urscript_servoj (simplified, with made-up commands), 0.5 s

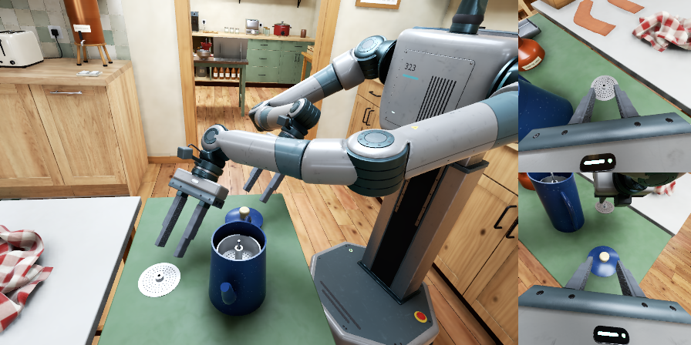R joints 46 35 -62 135 -156 95 60, 570 -104 84, 65 18 -74, 26 -97 0, 57. L joints 76 -6 -92 56 -146 87 98, 824 -23 64, 61 36 -71, 51 -86 0, 45. Torso joints 689. Camera 884 440 529, -43 -74 -52, -88 47 6
right: servoj([0.7997, 0.6069, -1.0831, 2.3552, -2.7300, 1.6543, 1.0552])
right: rq_move(142)
left: servoj([1.3309, -0.0973, -1.6015, 0.9756, -2.5523, 1.5100, 1.7092])
left: rq_move(166)
set_torso([0.689])

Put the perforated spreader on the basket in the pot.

right: servoj([0.8008, 0.6032, -1.0838, 2.3542, -2.7306, 1.6570, 1.0558])
left: servoj([1.3332, -0.1001, -1.6341, 0.9313, -2.5306, 1.4625, 1.7055])
left: rq_move(178)
